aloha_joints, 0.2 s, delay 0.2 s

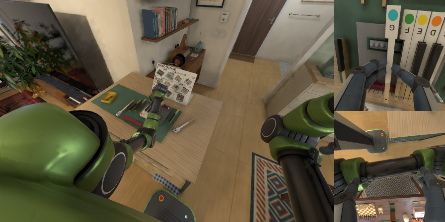R joints -3 76 130 -2 114 1, 270 -206 1447, 0 0 -100, 100 0 0, 126, tips 0 -75 146, 12 74 147, -12 74 147. L joints 17 33 77 -34 -98 -114, 625 440 959, 0 -9 -100, -3 100 -9, 7, tips 0 12 145, 12 -12 146, -12 -12 146. Torso joints 659. Base. Head 30 48. Camera 104 40 1663, 58 33 -75, 50 -87 0
[0.302, 0.573, 1.353, -0.587, -1.716, -1.994, 0.06, 0.000, 0.012, 0.145, 0.012, -0.012, 0.146, -0.012, -0.012, 0.146, -0.053, 1.326, 2.272, -0.037, 1.989, 0.026, 1.00, 0.000, -0.075, 0.146, 0.012, 0.074, 0.147, -0.012, 0.074, 0.147, 0.659, 0.000, 0.000, 0.000, 0.523, 0.838]

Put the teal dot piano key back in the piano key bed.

[0.304, 0.561, 1.350, -0.582, -1.685, -1.998, 0.00, 0.000, 0.000, 0.140, 0.012, -0.002, 0.143, -0.012, -0.002, 0.142, -0.054, 1.326, 2.271, -0.037, 1.990, 0.026, 1.00, 0.000, -0.075, 0.146, 0.012, 0.074, 0.147, -0.012, 0.074, 0.147, 0.659, 0.000, 0.000, 0.000, 0.522, 0.838]
